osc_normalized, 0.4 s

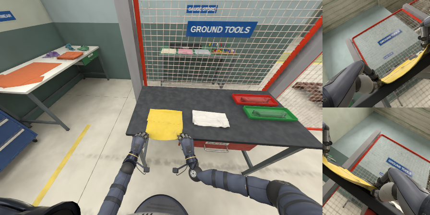R 506 -81 873, 84 25 -49, 47 14 87, 0, tips 17 39 125, 22 49 125, 5 49 126, -13 47 122, -27 49 109. L 495 134 873, 85 -21 -48, -47 12 -88, 0, tips 15 -41 125, 20 -50 125, 7 -49 126, -12 -47 122, -28 -49 110. Base. Head 5 45. Camera 132 7 1511, 70 6 -71, 9 -100 0

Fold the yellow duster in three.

[0.075, -0.004, 0.187, -0.067, 0.198, -0.001, 0.99, 0.007, 0.023, -0.014, 0.001, -0.006, -0.007, 0.000, 0.000, 0.000, 0.000, 0.000, 0.000, 0.000, 0.000, 0.000, 0.102, 0.011, 0.191, 0.044, 0.204, 0.000, 1.00, 0.000, 0.000, 0.000, 0.000, 0.000, 0.000, 0.000, 0.000, 0.000, 0.000, 0.000, 0.000, 0.000, 0.000, 0.000, 0.000, 0.000, 0.000, 0.000, 0.000]
